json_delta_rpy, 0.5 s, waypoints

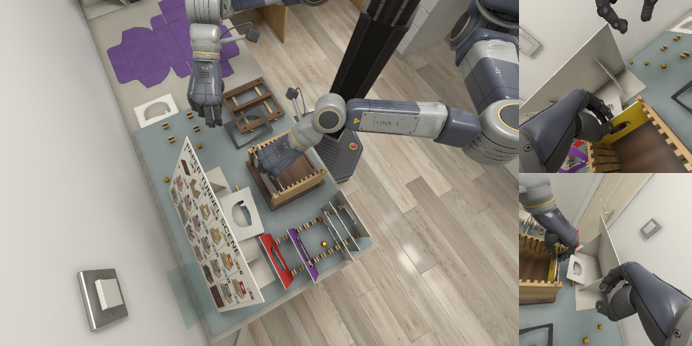R 508 -281 271, 15 5 -99, 90 40 15, 22, tips 15 28 124, 23 65 126, 6 65 125, -10 40 66, -21 39 60. L 535 -112 175, 6 -4 -100, -81 59 -7, 0, tips 15 -39 124, 24 -54 125, 6 -54 126, -10 -43 56, -22 -41 51. Base. Camera 760 -16 813, -29 -16 -94, -47 88 -1

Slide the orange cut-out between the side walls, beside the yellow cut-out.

{"right": {"position": {"x": -0.2, "y": 0.2, "z": 0.1}, "thumb": {"thumb_x": -0.4, "thumb_y": 0.1, "thumb_z": 0.0}, "index": {"index_x": 0.0, "index_y": 0.1, "index_z": 0.0}, "middle": {"middle_x": 0.0, "middle_y": 0.1, "middle_z": 0.0}, "ring": {"ring_x": -0.1, "ring_y": -0.1, "ring_z": 0.0}, "little": {"little_x": 0.6, "little_y": 0.4, "little_z": 0.1}}, "left": {"position": {"x": -2.0, "y": 76.6, "z": 15.0}, "rotation": {"roll": 1.7, "pitch": 2.4, "yaw": 0.1}, "grip": 0.17, "thumb": {"thumb_x": 0.0, "thumb_y": 7.0, "thumb_z": -0.2}, "index": {"index_x": -0.1, "index_y": -8.4, "index_z": -0.1}, "middle": {"middle_x": -0.1, "middle_y": -8.8, "middle_z": -0.2}, "ring": {"ring_x": 0.0, "ring_y": 2.7, "ring_z": 4.7}, "little": {"little_x": 0.0, "little_y": 2.0, "little_z": 5.0}}, "base": {"forward": 0.1, "left": 0.0, "turn_left": 0.0}}
